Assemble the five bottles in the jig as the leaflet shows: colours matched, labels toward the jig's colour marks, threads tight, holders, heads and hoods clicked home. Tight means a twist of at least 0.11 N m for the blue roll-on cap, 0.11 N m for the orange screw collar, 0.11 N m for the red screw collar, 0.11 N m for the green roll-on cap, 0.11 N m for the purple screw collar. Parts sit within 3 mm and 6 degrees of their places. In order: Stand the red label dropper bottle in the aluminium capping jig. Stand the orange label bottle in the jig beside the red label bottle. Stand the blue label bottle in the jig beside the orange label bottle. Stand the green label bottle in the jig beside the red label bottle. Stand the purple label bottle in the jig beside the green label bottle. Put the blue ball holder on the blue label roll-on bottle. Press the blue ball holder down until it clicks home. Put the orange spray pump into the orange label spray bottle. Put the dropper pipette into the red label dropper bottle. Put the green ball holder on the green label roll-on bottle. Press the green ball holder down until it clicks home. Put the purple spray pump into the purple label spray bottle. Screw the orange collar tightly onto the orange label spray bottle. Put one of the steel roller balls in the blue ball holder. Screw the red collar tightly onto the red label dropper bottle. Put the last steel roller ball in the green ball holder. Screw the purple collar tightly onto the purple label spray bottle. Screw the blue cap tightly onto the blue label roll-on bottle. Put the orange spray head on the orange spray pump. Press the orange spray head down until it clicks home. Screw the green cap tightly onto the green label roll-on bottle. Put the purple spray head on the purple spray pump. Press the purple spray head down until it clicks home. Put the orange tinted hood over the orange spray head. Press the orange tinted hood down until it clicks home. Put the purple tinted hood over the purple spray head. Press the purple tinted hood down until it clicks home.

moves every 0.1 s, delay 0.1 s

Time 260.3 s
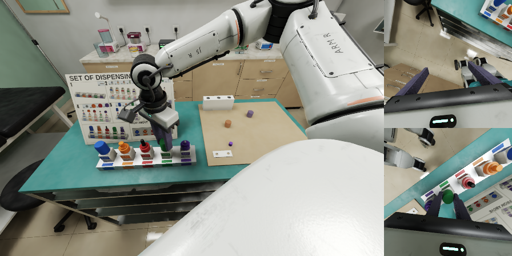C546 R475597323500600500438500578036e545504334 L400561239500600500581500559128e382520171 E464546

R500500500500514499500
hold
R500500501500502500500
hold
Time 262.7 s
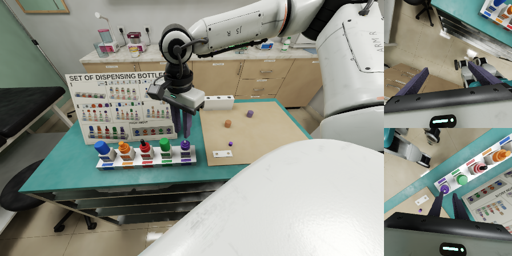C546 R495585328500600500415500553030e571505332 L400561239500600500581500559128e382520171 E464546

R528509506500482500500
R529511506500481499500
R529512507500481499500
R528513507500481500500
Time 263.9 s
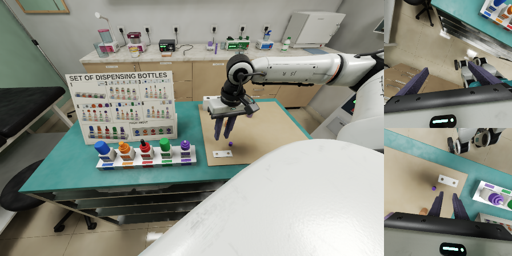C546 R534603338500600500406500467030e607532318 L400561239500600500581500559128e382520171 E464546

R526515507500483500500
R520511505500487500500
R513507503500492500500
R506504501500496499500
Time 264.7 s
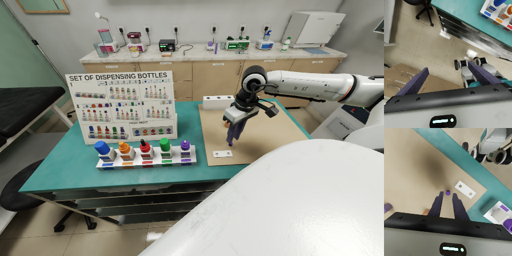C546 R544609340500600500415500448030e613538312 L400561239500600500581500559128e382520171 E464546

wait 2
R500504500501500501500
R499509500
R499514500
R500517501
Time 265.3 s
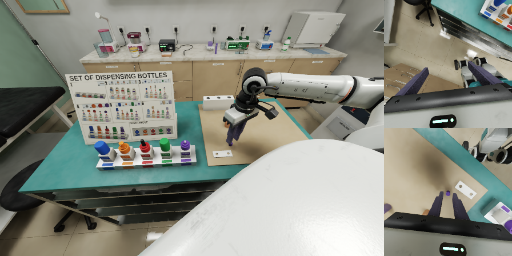C546 R543612340500600500415500448030e613538312 L400561239500600500581500559128e382520171 E464546

R500515500
R500510500
R500505500
hold
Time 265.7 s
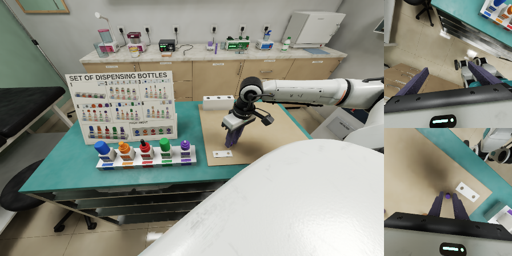C546 R544617340500600500415500448030e613538312 L400561239500600500581500559128e382520171 E464546

hold
R500499500500500500480
hold
R500500500
hold
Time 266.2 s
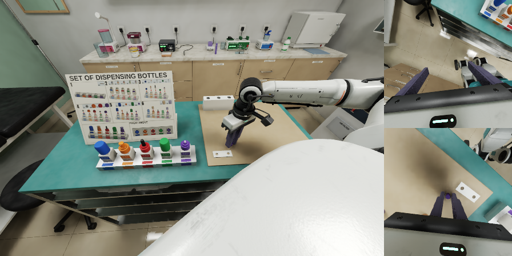C546 R544617340500600500415500448015e613538312 L400561239500600500581500559128e382520171 E464546

hold
hold
R500500500500500500495
R500500500500500500504
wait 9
R498492499500501500500
R495483499500504500500
R489480497500510500500
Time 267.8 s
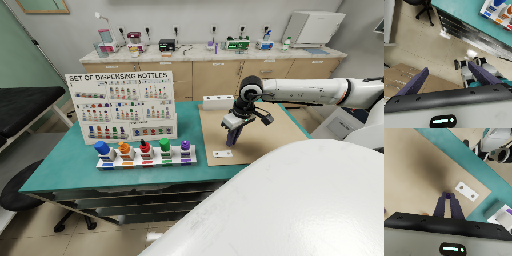C546 R542612340499600501412500452015e613538312 L400561239500600500581500559128e382520171 E464546

R483480494500515500500
R480483493500518500500
R478485494499519500500
R478486494499519500500
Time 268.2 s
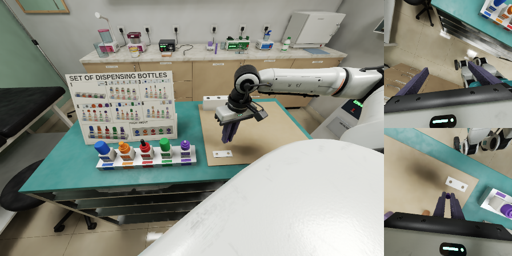C546 R534606337500600501403500474015e607533319 L400561239500600500581500559128e382520171 E464546

R479486494500518500500
R479487493500518500500
R479487493500519501500
R479487493500519501500
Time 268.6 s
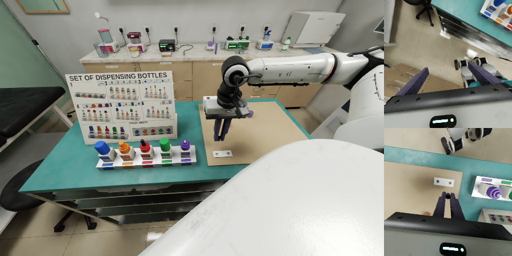C546 R524599334500600501400500506015e599528325 L400561239500600500581500559128e382520171 E464546

R478486493500519500500
R478486494499519500500
R479486494499519501500
R479487493500519501500
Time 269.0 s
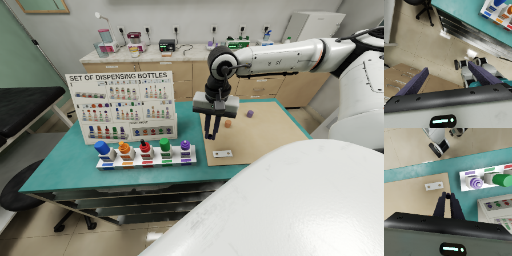C546 R515593331500600500405500531015e591522330 L400561239500600500581500559128e382520171 E464546

R478488493500519500500
R478489493500519500500
R479489494500519501500
R479490494500518501500
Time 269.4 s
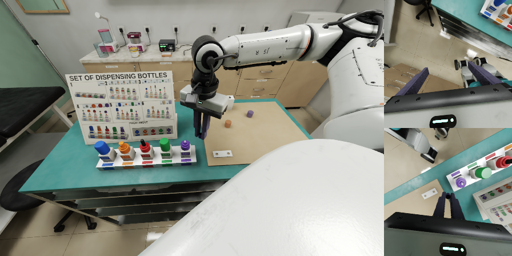C546 R505588328499600501420499560015e581516333 L400561239500600500581500559128e382520171 E464546

R479490493499518500500
R479490494500518500500
R480491494500517501500
R485493495500513501500
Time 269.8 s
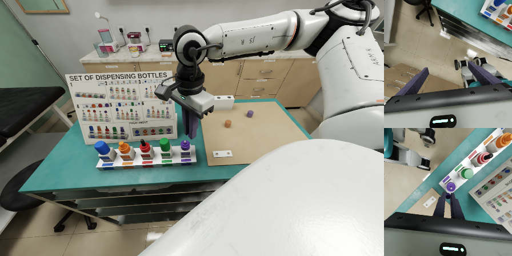C546 R497584325499600501436499577015e571511335 L400561239500600500581500559128e382520171 E464546

R491496497500509500500
R496498499
hold
R500500500
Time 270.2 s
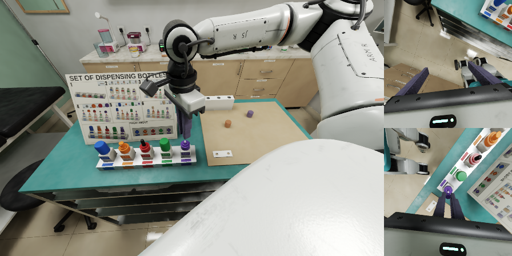C546 R494583324499600501443499582015e569510335 L400561239500600500581500559128e382520171 E464546

hold
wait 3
R500507501499500500500
R500514502
R500518501
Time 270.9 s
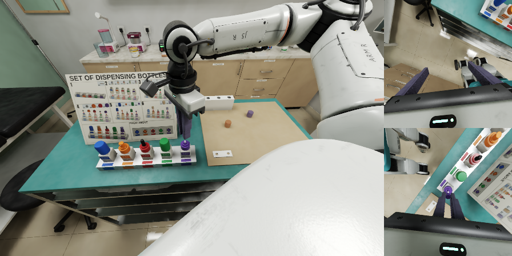C546 R494586325500600500443500582015e568512336 L400561239500600500581500559128e382520171 E464546

R500519500
R500516500
R500511500
R500508500
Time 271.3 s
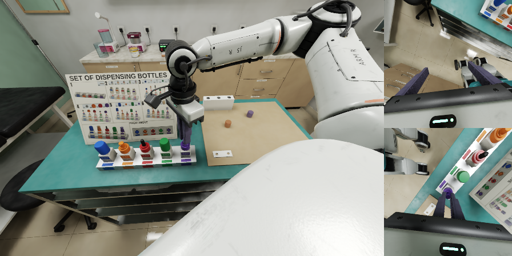C546 R494591325499600500443500582015e568514337 L400561239500600500581500559128e382520171 E464546

Re498500500
hold
hold
R501503500
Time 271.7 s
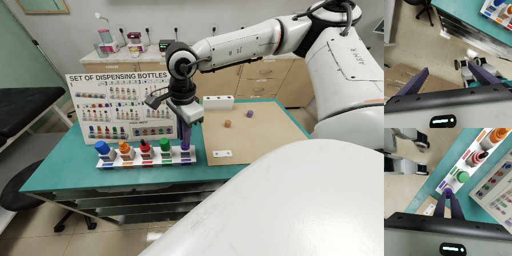C546 R494592325499600500443499582015e568513337 L399561239500600500581500559128e382520171 E464546

R501501500499500499513
hold
R500501500
hold
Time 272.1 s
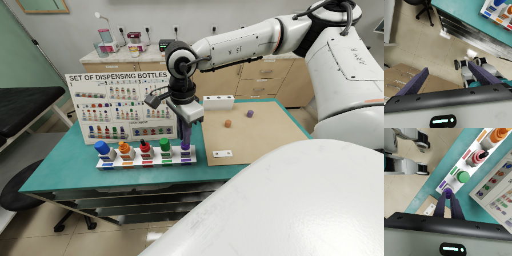C546 R494591325500600499443500582015e567513336 L400561239500600500581500559128e382520171 E464546

hold
hold
hold
hold
R500495500501500500500
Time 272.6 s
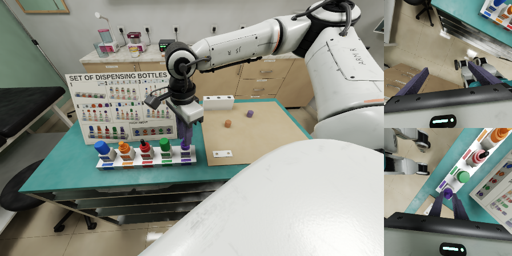C546 R494591325500600500443500582028e567513336 L400561239500600500581500559128e382520171 E464546

R500490500
R499488500
R499489500
hold
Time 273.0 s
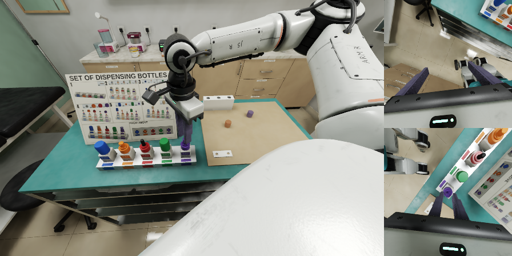C546 R494587325500600500443500582028e568511336 L400561239500600500581500559128e382520171 E464546

R500498500
R500500500500500500472
R500500500
hold
hold
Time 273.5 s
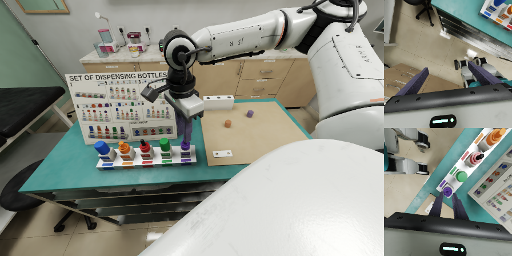C546 R494587325500600500443500582022e568511336 L400561239500600500581500559128e382520171 E464546

hold
hold
R500501500
R500504500
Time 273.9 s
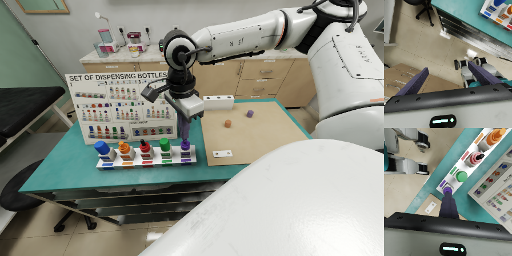C546 R494587325500600500443500582000e568511336 L400561239500600500581500559128e382520171 E464546

R500508500
R500511500
R500513500
R501517500
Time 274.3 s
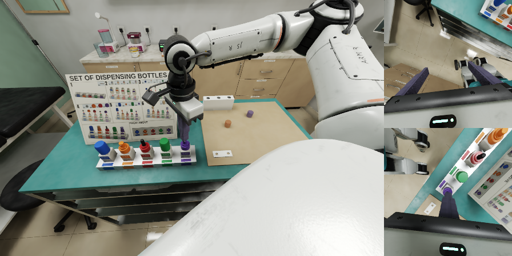C546 R493589325500600501443499582000e567513337 L399561239500600500581500559128e382520172 E464546

R501520500
R501517500
hold
hold
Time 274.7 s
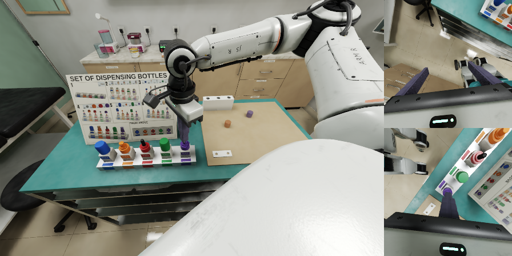C546 R493590325499600501443499582000e567513337 L399561239500600500581500559128e382521172 E464546

R501512500
R501508500
R500504500
R501501500
R505501504
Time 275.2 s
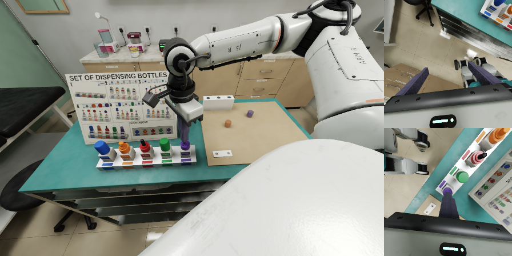C546 R494590325500600500443500582000e567513336 L400561239500600500581500559128e382520171 E464546

R511504510500501500540e513502498
R522508519500501500540e524507496
R533514528500500499540e533513494
R540518533500500499539
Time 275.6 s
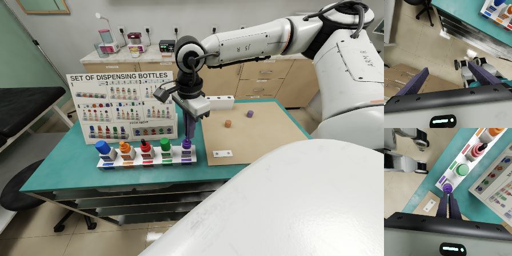C546 R504593334499600500443500582039e577516334 L400561239500600500581500559128e382520171 E464546

R539516533
R537511531501500499500
R537511531
R537511533
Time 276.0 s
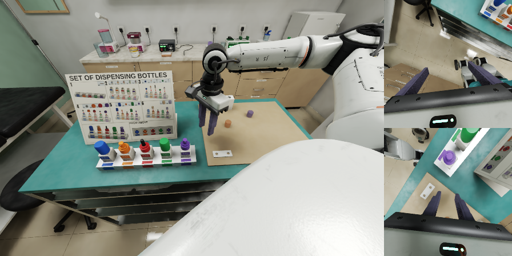C546 R518597346500600500443500582045e592524329 L400561239500600500581500559128e382520171 E464546

R537512533
R536512531
R536511531
R535511531
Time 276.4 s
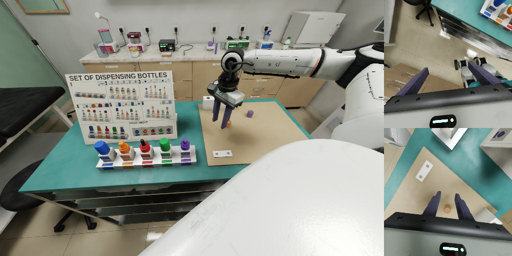C546 R537603362500600500443500582045e601530324 L400561239500600500581500559128e382520171 E464546

R533510528
R524507521
R515504513e501497498
R507502507e501497499
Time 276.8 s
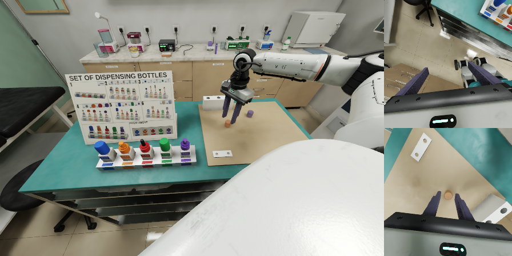C546 R546606370500600500443500582045e603531322 L400561239500600500581500559128e382520171 E464546

hold
hold
hold
hold
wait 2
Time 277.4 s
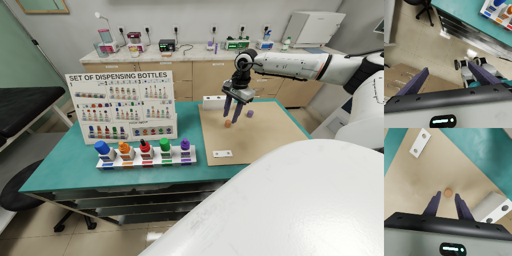C546 R546606371500600501443500582045e603531322 L400561239500600500581500559128e382520171 E464546

R499505500
R499510500499500500500
R499516500
R500520500
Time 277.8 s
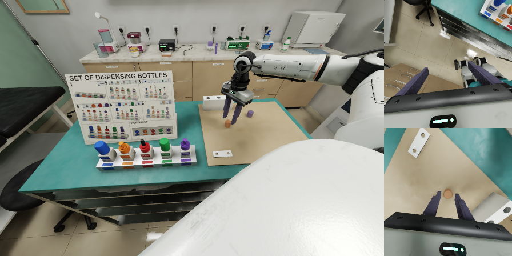C546 R546610370500600500443500582045e602531323 L400561239500600500581500559128e382520171 E464546

R500517500
R500512500
R500506500
hold
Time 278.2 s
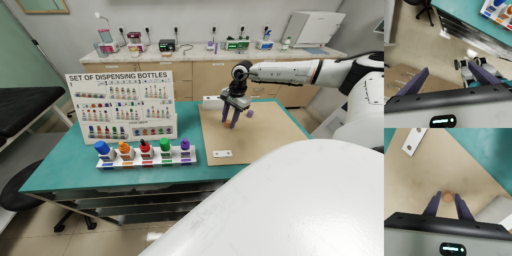C546 R546616370500600500443500582045e602532323 L400561239500600500581500559128e382520171 E464546

hold
R500500500500500500482
hold
hold
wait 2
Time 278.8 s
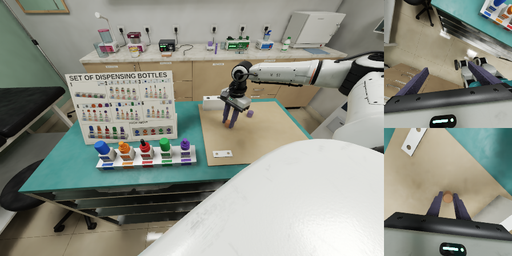C546 R546616370500600500443500582030e602532323 L400561239500600500581500559128e382520171 E464546

hold
R500500500500500500496
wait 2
R498492499
R493484497500499500500
R479480490500496500500
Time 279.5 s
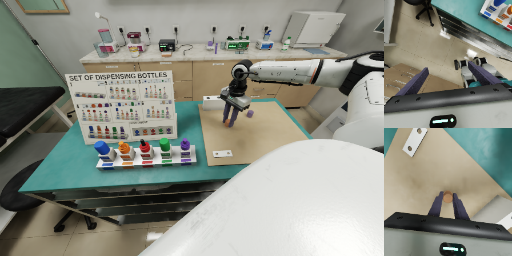C546 R544612370500600500443500582030e602532323 L400561239500600500581500559128e382520171 E464546

R464479484500493500500
R456480480500492499500
R453482479500492500500e473482516
R453484479499491500500
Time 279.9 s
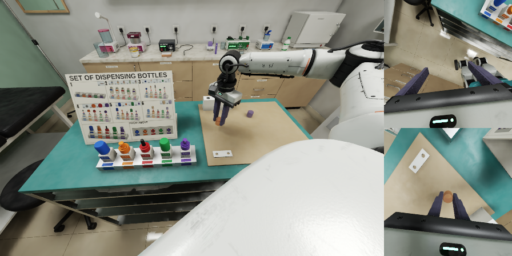C546 R527604362501600500434500575030e593526329 L400561239500600500581500559128e382520171 E464546

R454483479499491501500
R454484478500491501500
R453483478500492501500
R453483479499492500500
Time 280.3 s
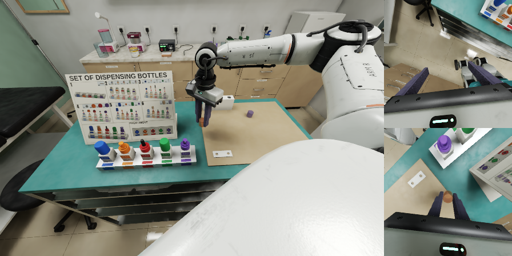C546 R506596352501600500424500565030e578520335 L400561239500600500581500559128e382520171 E464546

R453483479499491500500e460485508
R453483479500491501500e459485505
R453483479500491501500e459485502
R453483479500491501500
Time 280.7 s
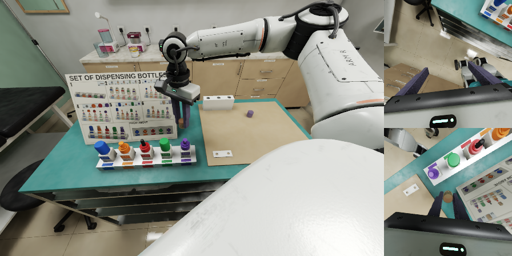C546 R482588341501600500415501552030e559513337 L400561239500600500581500559128e382520171 E464546

R453484479500492501500
R453485478500492501500
R453487478500491500500
R452491479500491500500
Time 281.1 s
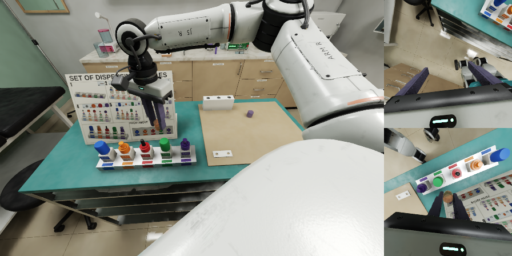C546 R464582333501600500409501542030e538509335 L400561239500600500581500559128e382520171 E464546

R451495478500491501500
R452500478500491501500
R456504480500492501500
R467505485500494501500
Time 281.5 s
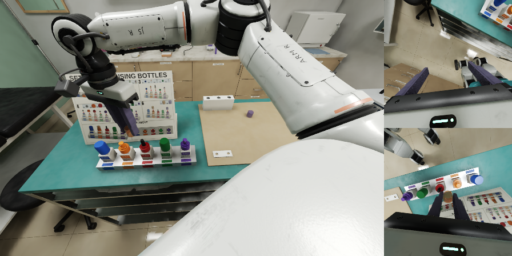C546 R442582322501600499404502529030e518511328 L400561239500600500581500559128e382520171 E464546

R478503491501496501500
R490502497
R497501500
hold
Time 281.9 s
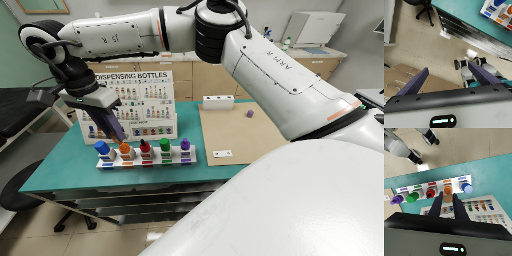C546 R437583321501600500404501526030e512512326 L400561239500600500581500559128e382520171 E464546

hold
hold
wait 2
R501505500
R501510500500500501500
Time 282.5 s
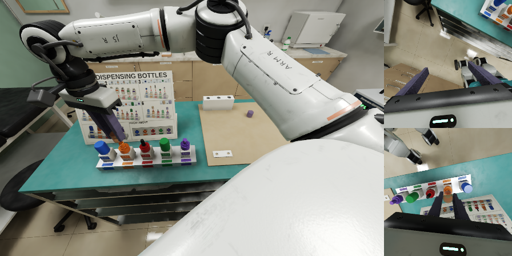C546 R438584321500600500404500526030e512512326 L400561239500600500581500559128e382520171 E464546

R500515500
R500518500
R500517500
R500513500
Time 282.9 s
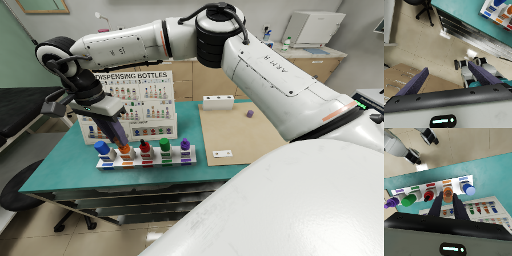C546 R438591321500600500404500527030e513515327 L400561239500600500581500559128e382520171 E464546

R500510500
R500508500
R500505500
hold
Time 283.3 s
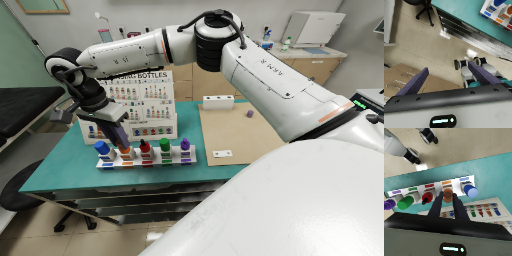C546 R438593321500600500404500527030e512517328 L400561239500600500581500559128e382520171 E464546

hold
R500501500
R501500500500500500513
hold
R500500500
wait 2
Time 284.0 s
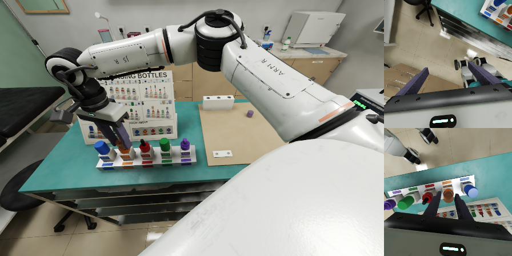C546 R438593321500600500404500527043e513517328 L400561239500600500581500559128e382520171 E464546

hold
R500492500
R499485500500500499500
R499482500
R500484500
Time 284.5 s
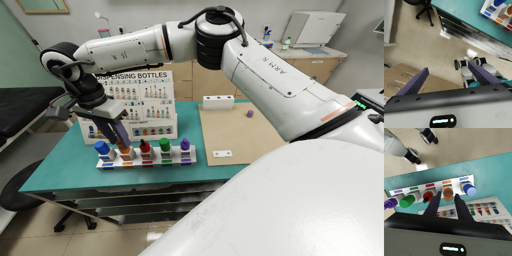C546 R438589321500600500404500527043e512515327 L400561239500600500581500559128e382520171 E464546

R500490500
hold
hold
R500500500500500500469
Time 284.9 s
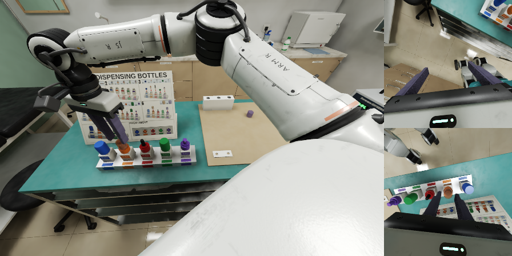C546 R438585321500600500404500527043e512513326 L400561239500600500581500559128e382520171 E464546

hold
hold
hold
hold
hold
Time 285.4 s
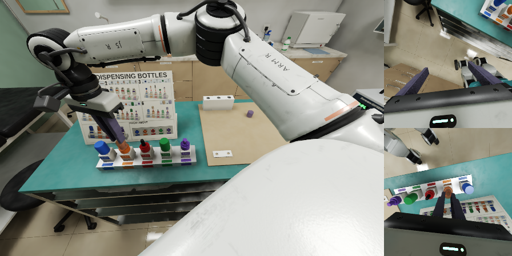C546 R438585321500600500404500527012e512513326 L400561239500600500581500559128e382520171 E464546

R500501500
R500504500
R500508500
R500511500
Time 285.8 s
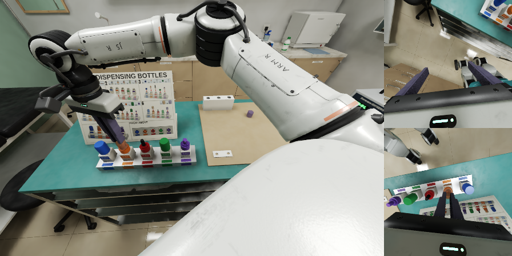C546 R438587321500600500404500527012e512514326 L400561239500600500581500559128e382520171 E464546

R500513500e500504501
R501516500e499504501
R501520501e499506501
R501520501
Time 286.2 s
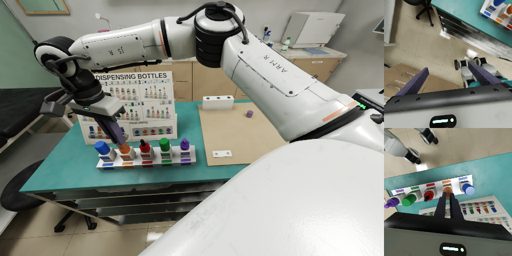C546 R437588321499600501404499527012e512514327 L399561239500600500581500559128e381521172 E464546

hold
hold
R501515500
R500510500
R500505500
